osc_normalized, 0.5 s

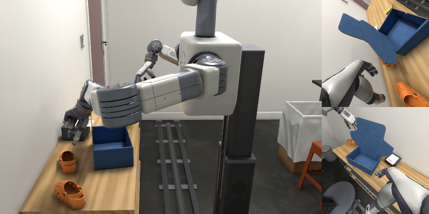R 240 -384 248, -31 35 -88, 93 30 -20, 96, tips 15 -12 123, 23 106 124, 6 106 125, -10 40 66, -21 39 60. L 527 84 208, 37 22 -90, -30 95 10, 59, tips 15 -6 125, 23 -80 125, 6 -81 125, -10 -40 64, -22 -39 58. Base. Camera 285 1156 730, -7 -93 -35, -100 6 1

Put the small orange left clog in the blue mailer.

[0.000, 0.000, 0.000, 0.000, 0.000, 0.000, -1.00, 0.000, 0.000, 0.000, 0.000, 0.000, 0.000, 0.000, 0.000, 0.000, 0.000, 0.000, 0.000, 0.000, 0.000, 0.000, -0.003, 0.004, 0.003, 0.000, 0.000, 0.000, -0.21, 0.000, -0.012, -0.003, 0.000, -0.028, 0.000, 0.000, -0.020, -0.002, 0.000, 0.000, 0.000, 0.000, 0.000, 0.000, 0.000, 0.000, 0.000]
